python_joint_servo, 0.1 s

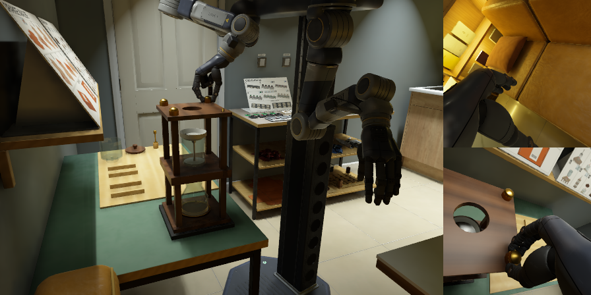R joints -3 107 -102 109 83 -105 148, 359 -7 382, 0 1 -100, 77 -64 0, 17, tips 15 30 124, 25 62 125, 6 62 125, -10 43 56, -22 42 51. L joints 84 -6 -8 123 17 -84 -27, 223 482 236, 0 0 -100, -70 -72 0, 96, tips 15 12 123, 21 -106 124, 4 -106 125, -13 -107 122, -28 -104 102. Torso joints 765. Base. Camera 853 857 547, -51 -80 -32, -85 53 0
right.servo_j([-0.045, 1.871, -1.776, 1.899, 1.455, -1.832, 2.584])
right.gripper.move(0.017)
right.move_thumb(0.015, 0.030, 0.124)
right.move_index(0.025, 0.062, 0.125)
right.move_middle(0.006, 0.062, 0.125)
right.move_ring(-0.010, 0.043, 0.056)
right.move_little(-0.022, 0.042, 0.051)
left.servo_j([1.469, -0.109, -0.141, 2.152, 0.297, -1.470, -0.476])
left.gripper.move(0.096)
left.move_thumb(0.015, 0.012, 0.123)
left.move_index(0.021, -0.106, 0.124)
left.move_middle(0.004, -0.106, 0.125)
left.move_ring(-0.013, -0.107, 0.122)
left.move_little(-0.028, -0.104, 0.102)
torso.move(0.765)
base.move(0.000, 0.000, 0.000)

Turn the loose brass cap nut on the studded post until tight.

right.servo_j([-0.107, 1.896, -1.828, 1.783, 1.602, -1.860, 2.747])
right.gripper.move(0.002)
right.move_thumb(0.018, 0.051, 0.117)
right.move_index(0.022, 0.050, 0.121)
right.move_middle(0.005, 0.053, 0.121)
right.move_ring(-0.010, 0.042, 0.056)
right.move_little(-0.021, 0.041, 0.051)
left.servo_j([1.469, -0.110, -0.142, 2.153, 0.297, -1.471, -0.476])
